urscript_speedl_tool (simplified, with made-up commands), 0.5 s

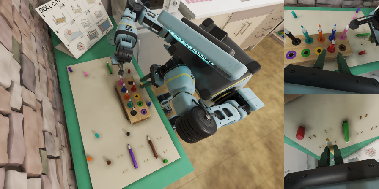R -93 650 594, -24 84 49, -95 -9 -30, 13. L 59 599 407, -72 69 -7, -5 4 100, 33. Base. Camera 719, 8 87 49, 100 -10 0

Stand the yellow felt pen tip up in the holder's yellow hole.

right: speedl(in_tool([0.083, -0.089, -0.191, -0.07, 0.78, 0.89]), a=5)
right: rq_move(255)
left: speedl(in_tool([-0.084, -0.154, -0.041, -0.07, -0.83, 0.85]), a=5)
left: rq_move(179)
set_base([0.000, 0.000, 0.000])
